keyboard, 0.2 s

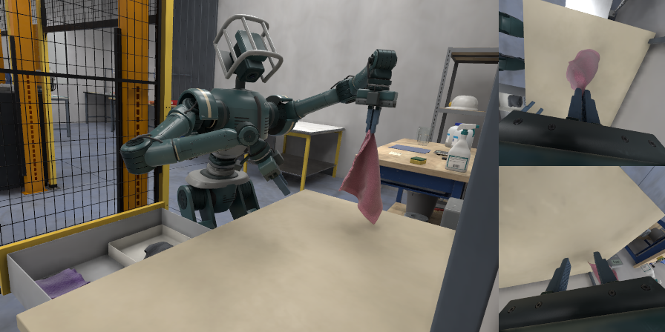R 131 281 921, 61 76 19, -6 -20 98, 44. L 394 90 994, 0 100 0, 80 0 -60, 4. Base. Camera 568, 2 24 97, 100 -8 0

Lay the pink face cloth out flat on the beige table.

R> d16 w3 k1 q3 l6 L> d2 f6 s1 e5 x4
